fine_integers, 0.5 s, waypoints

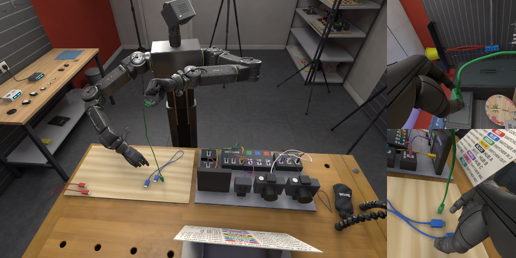R 544 -201 119, -19 27 -95, 71 70 6, 31, tips 13 10 104, 13 69 105, 5 37 62, -8 34 55, -18 32 50. L 574 -106 483, 84 -43 -33, 23 83 -50, 7, tips 13 -24 104, 13 -51 106, 6 -38 53, -9 -36 47, -18 -35 43. Base. Camera 1216 15 925, -73 4 -68, 8 100 -4
54409,-20066,11854,-10932,-26329,-2597,3066,1259,952,10420,1255,6870,10539,526,3685,6219,-806,3369,5520,-1776,3239,5010,57369,-10647,48347,-840,19739,-6940,746,1268,-2445,10425,1320,-5121,10555,588,-3781,5287,-879,-3577,4683,-1835,-3527,4269,0,0,0

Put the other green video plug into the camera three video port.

54523,-18907,9258,-10806,-21740,-4107,3049,1263,936,10419,1256,6879,10541,525,3693,6213,-806,3370,5487,-1760,3240,5020,57387,-10894,49539,-316,18875,-7278,0,1477,-4421,9733,1691,-3102,9750,586,-3783,5280,-898,-3598,4656,-1802,-3524,4267,-8,6,-1
